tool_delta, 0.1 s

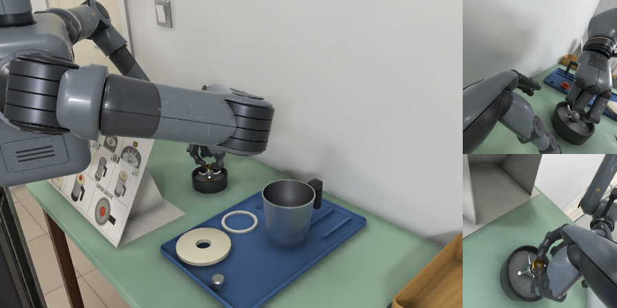R -83 562 1028, 0 100 -1, -74 1 68, 7, tips 17 29 108, 25 60 109, 6 45 65, -13 41 58. L -84 551 1133, 2 55 -83, -100 9 4, 96, tips 17 13 122, 29 -106 123, 6 -107 125, -13 -40 67. Base. Camera 618, -2 45 89, 100 4 0

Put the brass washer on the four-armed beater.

R500500502500500500493t501503499i500497498m500500500r500500500 Lt500500500i500500500m500500500r500500500 B500500500
